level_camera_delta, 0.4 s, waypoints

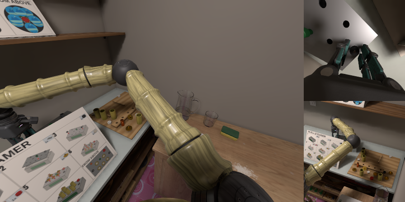R -565 455 313, 0 100 -1, 9 -1 -100, 35. Base. Camera 569, 0 56 83, 100 0 0

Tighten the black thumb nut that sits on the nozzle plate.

R500500499500503500483 B500500500
